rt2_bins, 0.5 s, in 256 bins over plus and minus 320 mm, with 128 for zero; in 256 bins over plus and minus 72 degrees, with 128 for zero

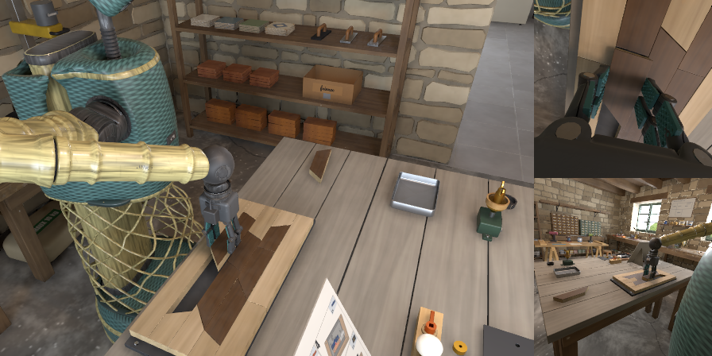R 521 -362 73, 0 1 -100, 99 -15 0, 48. Camera 841 -1050 800, -23 78 -58, 96 27 -1

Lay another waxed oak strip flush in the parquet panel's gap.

0 128 129 125 128 128 128 172
